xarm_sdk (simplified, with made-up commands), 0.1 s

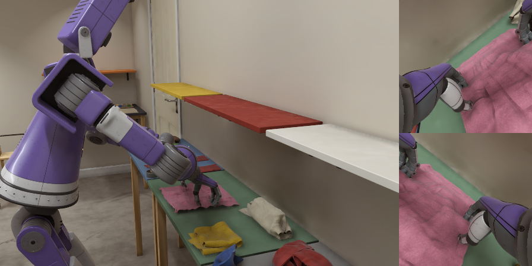R 478 41 15, -1 1 -100, 100 7 -1, 36, tips 15 22 124, 21 72 125, 4 72 125, -13 70 121. L 483 251 15, -1 0 -100, -100 6 1, 33, tips 15 -23 124, 21 -72 125, 4 -71 125, -13 -70 122. Base. Camera 17 -1287 605, 31 93 -22, 95 -32 -2
right.set_servo_cartesian([478.3, 41.0, 15.4, -179.2, -0.7, 94.0])
right.set_gripper_position(315)
right.move_thumb(15.0, 21.6, 124.1)
right.move_index(21.0, 72.3, 125.4)
right.move_middle(3.6, 72.2, 124.9)
right.move_ring(-12.6, 70.1, 121.3)
left.set_servo_cartesian([483.1, 250.9, 15.0, 179.3, 0.0, -93.2])
left.set_gripper_position(295)
left.move_thumb(15.0, -23.3, 124.2)
left.move_index(20.7, -71.7, 125.0)
left.move_middle(4.1, -71.4, 124.8)
left.move_ring(-12.8, -70.1, 121.8)
base.move(0.0, 0.0, 0.0)

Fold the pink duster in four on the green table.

right.set_servo_cartesian([477.8, 40.3, 12.6, -179.2, -0.2, 94.0])
right.set_gripper_position(133)
right.move_thumb(16.0, 36.6, 121.1)
right.move_index(21.0, 62.3, 123.4)
right.move_middle(3.6, 67.6, 124.1)
right.move_ring(-12.6, 65.8, 121.8)
left.set_servo_cartesian([482.1, 251.1, 11.0, 179.3, 0.0, -93.2])
left.set_gripper_position(116)
left.move_thumb(16.0, -38.3, 121.3)
left.move_index(20.7, -62.7, 124.0)
left.move_middle(4.1, -67.4, 124.0)
left.move_ring(-12.7, -65.7, 121.8)
base.move(-0.2, 0.0, 0.0)
